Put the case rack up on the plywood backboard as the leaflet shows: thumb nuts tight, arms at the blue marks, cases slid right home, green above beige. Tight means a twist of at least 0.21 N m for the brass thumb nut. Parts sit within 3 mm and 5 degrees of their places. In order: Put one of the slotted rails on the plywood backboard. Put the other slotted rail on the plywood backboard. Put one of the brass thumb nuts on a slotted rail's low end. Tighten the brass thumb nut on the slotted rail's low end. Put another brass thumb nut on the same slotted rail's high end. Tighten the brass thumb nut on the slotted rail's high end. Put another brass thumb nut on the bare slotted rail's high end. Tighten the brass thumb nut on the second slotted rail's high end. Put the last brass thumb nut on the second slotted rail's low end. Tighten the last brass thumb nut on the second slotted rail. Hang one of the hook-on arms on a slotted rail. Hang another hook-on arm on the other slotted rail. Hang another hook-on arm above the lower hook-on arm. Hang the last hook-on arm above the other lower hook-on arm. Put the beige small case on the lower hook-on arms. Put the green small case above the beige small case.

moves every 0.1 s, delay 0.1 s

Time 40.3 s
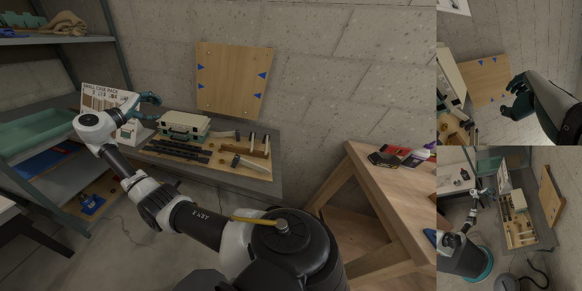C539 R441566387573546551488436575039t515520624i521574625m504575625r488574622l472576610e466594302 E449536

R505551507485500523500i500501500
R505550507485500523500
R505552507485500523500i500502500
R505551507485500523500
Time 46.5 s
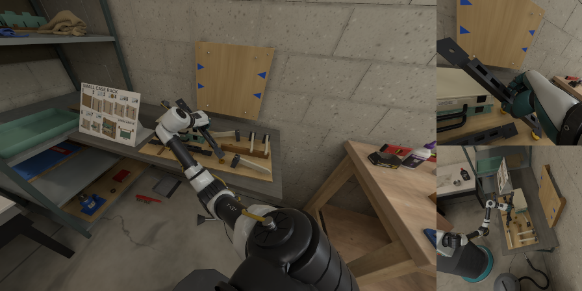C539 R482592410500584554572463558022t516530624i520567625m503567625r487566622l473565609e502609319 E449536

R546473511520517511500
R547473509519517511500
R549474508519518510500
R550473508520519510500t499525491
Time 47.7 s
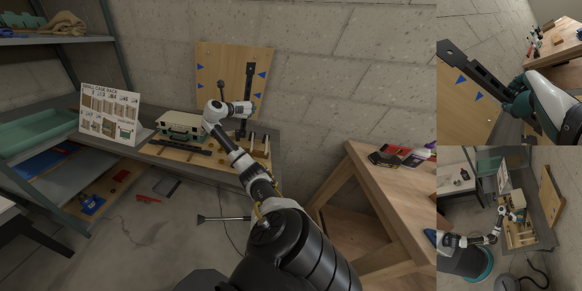C539 R538568424531525592595491471022t515530624i520567625m503567625r487567622l473565609e537598331 E449536

R518493501508506504500
R509496499504503502500
R502497498
hold
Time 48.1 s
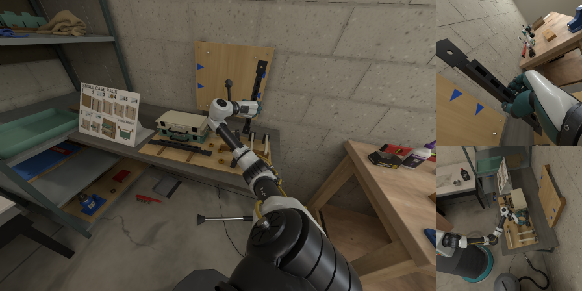C539 R545566426536518591593498463022t515530624i520567625m503567625r487567622l473565609e540596332 E449536

hold
B503497500
B510489500
B520478501
B529467501
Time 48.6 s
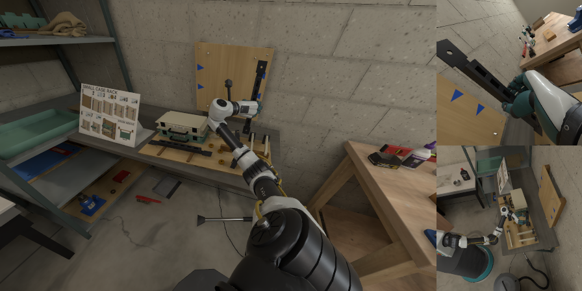C538 R545565426536518591593498463022t515530624i520567625m503567625r487567622l473565609e540596334 E449536

B535460501
B538457500
B537458500
B532464500
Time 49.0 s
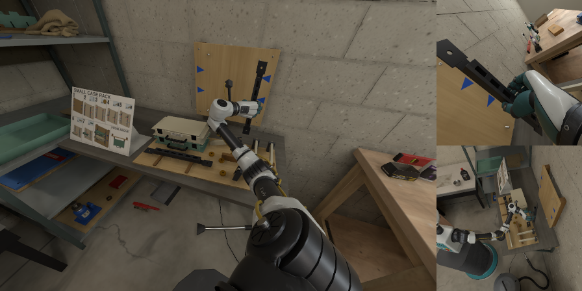C539 R545567426536518591593498463022t515530624i520567625m503567625r487567622l473565609e540595332 E449536

B523474501
B513485501
hold
hold
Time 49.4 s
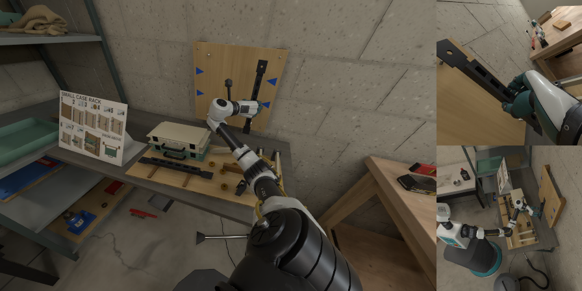C539 R545566424536518591593498463022t515530624i520567625m503567625r487567622l473565609e541595330 E449536

hold
hold
hold
hold
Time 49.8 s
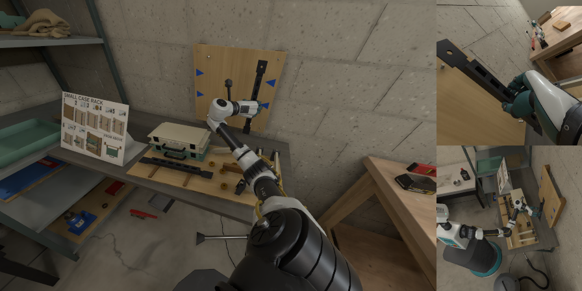C539 R545565426536518591593498463022t515530624i520567625m503567625r487567622l473565609e541596333 E449536

hold
hold
R505494497501500500500
R510492500
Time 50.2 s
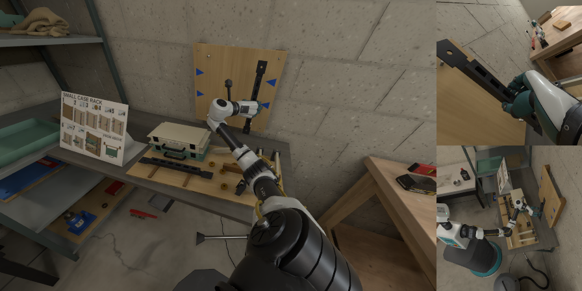C539 R545566425536518591593498463022t515530624i520567625m503567625r487567622l473565609e541596332 E449536

R511493505501500501500
R507496509
R504498510
R503497508
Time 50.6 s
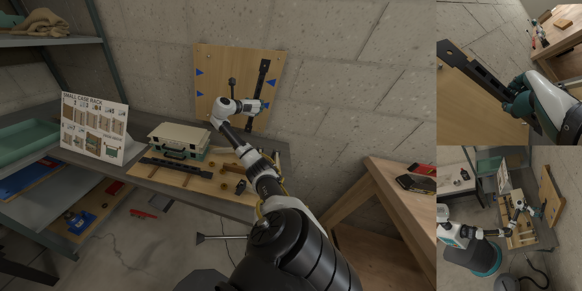C539 R548565428536518591593499463022t515530624i520567625m503567625r487567622l473565609e542594333 E449536

R502497505
R502497502
R501497500
hold
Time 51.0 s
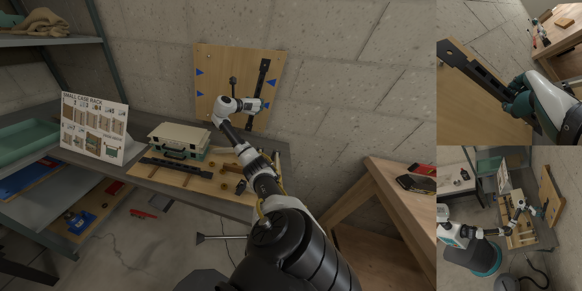C539 R549565431536518591593499463022t515530624i520567625m503567625r487567622l473565609e540593334 E449536

hold
Rt501524491m501492497r501496499
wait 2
R502496507500500498500
R504495515499500496500
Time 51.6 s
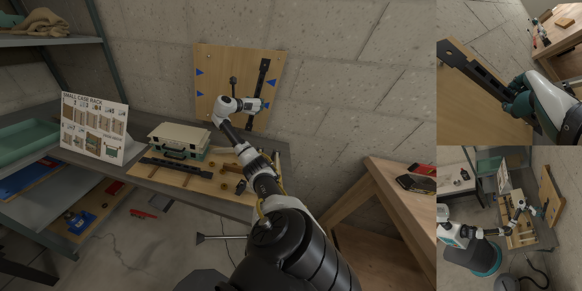C539 R549565432536517592593499463022t515530624i520567625m504567625r487567622l473565609e540593334 E449536

R505495516
R503496511
R503497507500500499500
R503497505
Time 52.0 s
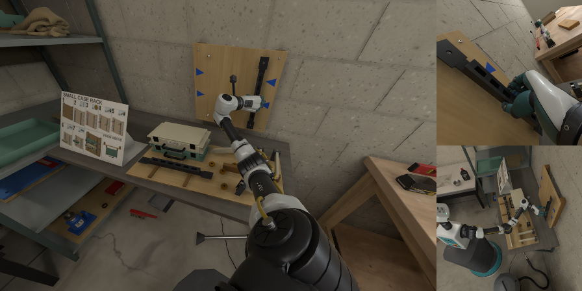C539 R551564438537517591593495463022t515530624i520567625m504567625r487567622l473565609e535590336 E449536

hold
hold
hold
R501497502
R502497505
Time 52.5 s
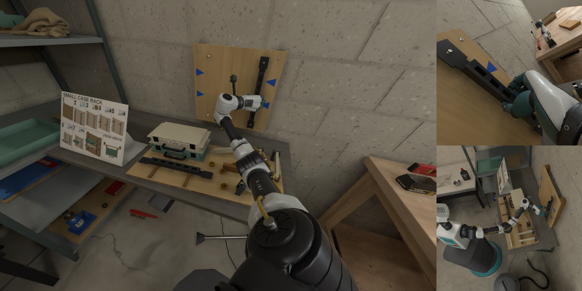C539 R552564440537517591593495463022t515530624i520567625m504567625r488567622l473565609e533589337 E449536

R503497507
R503497506501499500500
R502497503
R501497500
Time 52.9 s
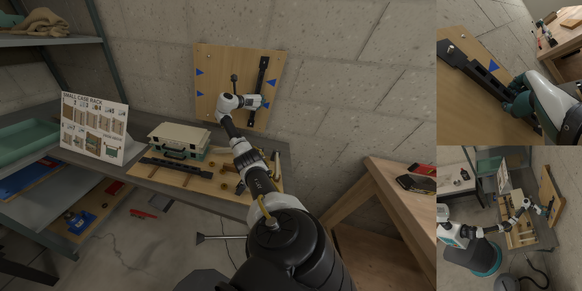C539 R553564443537517591593495463022t515530624i520567625m504567625r488567622l473565609e531587338 E449536

hold
hold
Rt501513496i500493498m500496498r500498500
R500497498t500499500i500499500m500499500r500499500
Rt500498500i500502500m500502500r500502500l500502500
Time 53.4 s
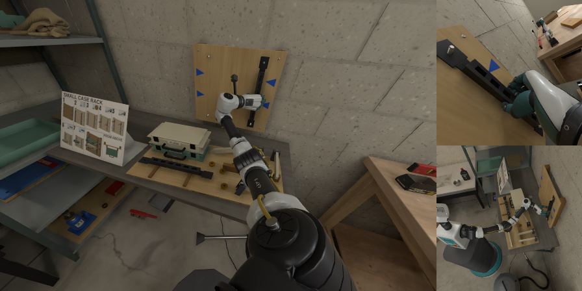C539 R553564443537517592593495464023t514529624i520568625m504567625r487567622l473565609e531587338 E449536

Rt500496500i500504500m500504500r500504500l500505500
R500498498t500489500i500510500m500510500r500506500l500513500
R500499496t501489500i500510500r500508500
R497498485t501493500i501504500m500505500l500508500
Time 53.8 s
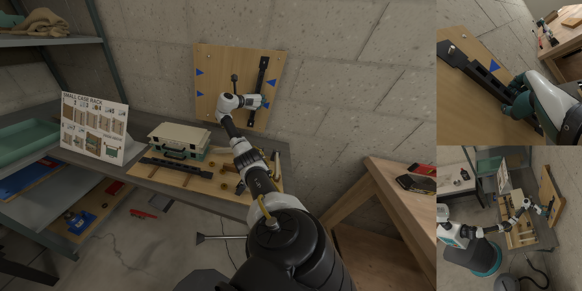C539 R553564443536517592593495464038t514522624i520575625m504574625r487572622l473574609e531587338 E449536

R491498474t500501500i501496500m500497500r500500499l500499500
R480500466496500499500r500498500l500498500
R468504464491499498500t500503500
R455507467485498496500r500499500
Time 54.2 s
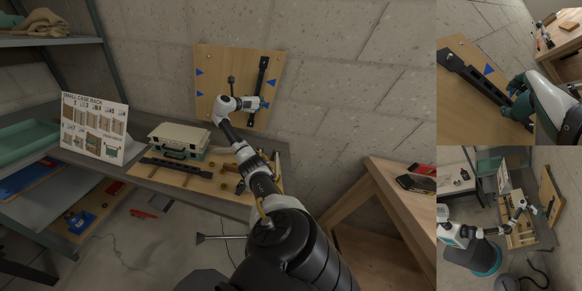C539 R547564434536519591593493464039t515520624i521573625m504574625r487574622l473576609e536592335 E449536

R446510471482497495500
R442513473480496494500
R444515473481493493500
R446517470482490491500
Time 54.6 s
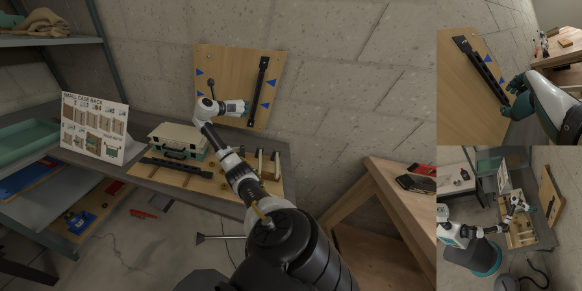C539 R526570422534539586594478473037t515520624i521573625m504573625r487573621l473576609e525599332 E449536

R450518467484487490500
R453520465485484490500
R454521464485482490500
R454522464485480489500
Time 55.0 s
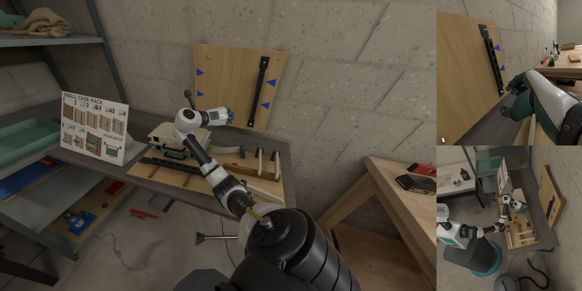C539 R506579409524554581592462498037t515520624i521573625m504573625r487573621l473576609e515608324 E449536

R454522463484479489500
R456521464484480490500
R458520465484480490500
R459520466484480490500
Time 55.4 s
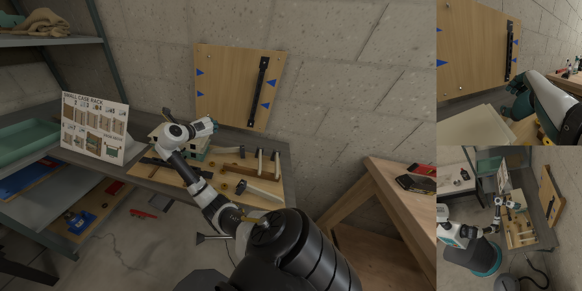C539 R487589395512568572582452532037t515520624i521573625m504573625r487573621l473576609e506618311 E449536

R459521467484480490500
R460523469484480490500
R461523471484480489500
R463524473483480489500
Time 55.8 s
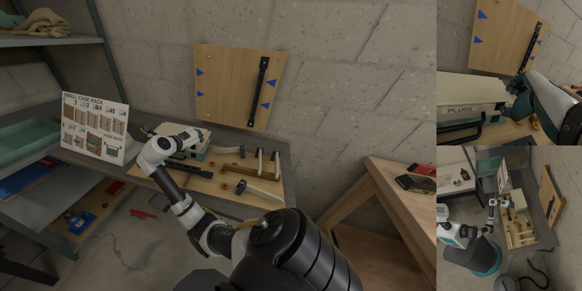C539 R471599382505582557561452563037t515520624i521573625m504573625r487573621l473576609e496623297 E449536

R464525475483480489500
R468524479485482490500
R472522483487484491500
R478517487489488493500
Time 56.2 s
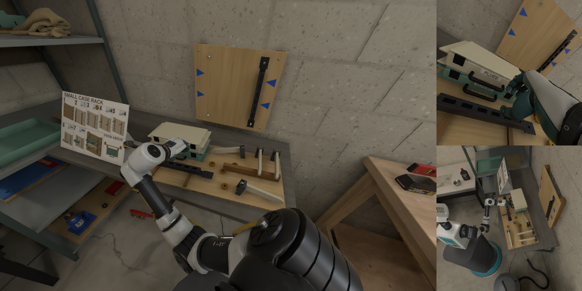C539 R457609372505592539534462586037t515520624i521573625m504573625r487573621l473576609e489624286 E449536

R484513491492491495500
R491506495495495498500
R497501497
hold
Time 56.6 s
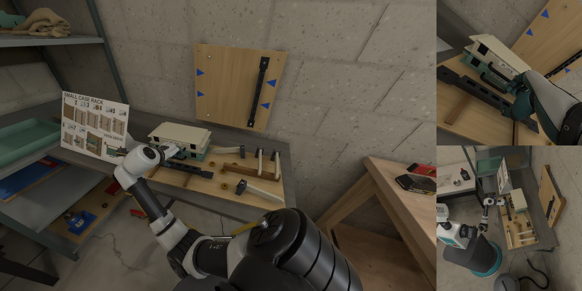C539 R451615369507595530522469592037t515520624i521573625m504573625r487573621l473576609e485623283 E449536

R501498499501500500500
hold
hold
R501509502
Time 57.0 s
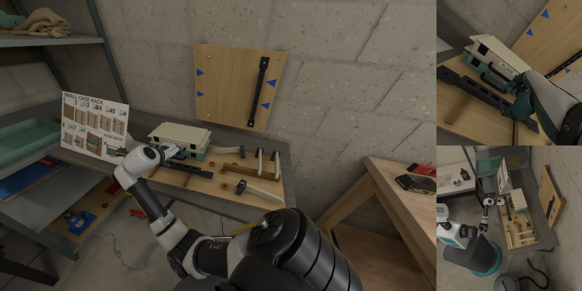C539 R451615369507595531522468592037t515520624i521573625m504573625r487573621l473576609e485623283 E449536

R502520505
R503524506
R502520506
R502516504
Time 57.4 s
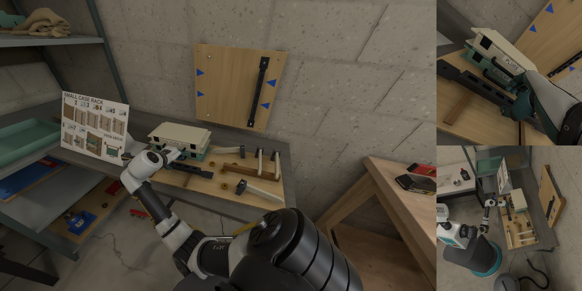C539 R452622371507595531522469592037t515520624i521573625m504573625r487573621l473576609e489625283 E449536

R501513503
R501506501
R500501500
hold
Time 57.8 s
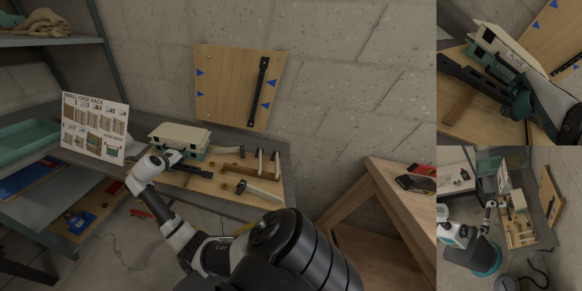C539 R452627373507595531522468592037t515520624i521573625m504573625r487573621l473576609e492626283 E449536

hold
hold
R500498498496500501500
R500498498492500502500
R499497498490500503500
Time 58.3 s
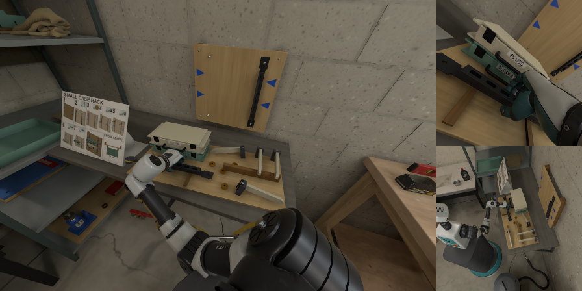C539 R452627373507595529523470593037t515520624i521573625m504573625r487573621l473576609e492626284 E449536

R499496498489500503500
R500496497488500503500
R500496497488500503500t500504500m500495500r500495500l500494500
R500498497m500498500
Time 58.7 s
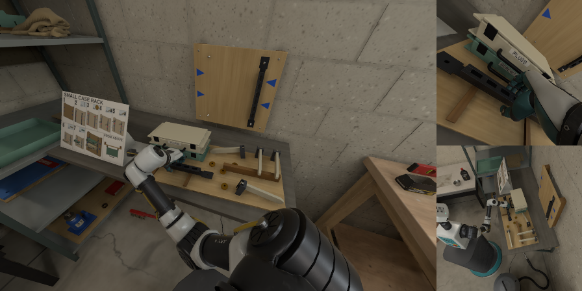C539 R452627372503599514523486596038t515520624i521573625m504573625r487574621l473576609e490623289 E449536

R500499498497500501500t500504500m501500500r500495500l500495500
R500500498t500504500m500502500r500501500l500495500
R500499499500500500500r500502500l500495500
Rt500504500l500495500
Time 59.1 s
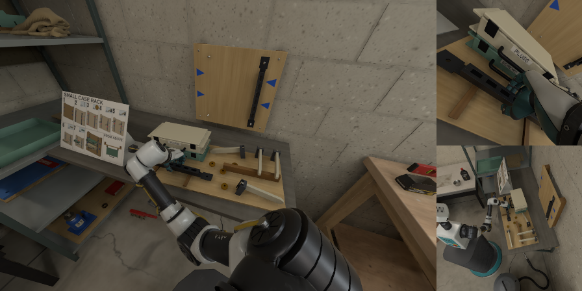C539 R452627371501600507524493597033t515525624i521573625m504572625r487570622l473569609e490622292 E449536

Rt500504500l500496500
Rt500504500l500496500
R500498498t500504500l500495500
Rt500504499i500497500m500498500r500499500l500505500
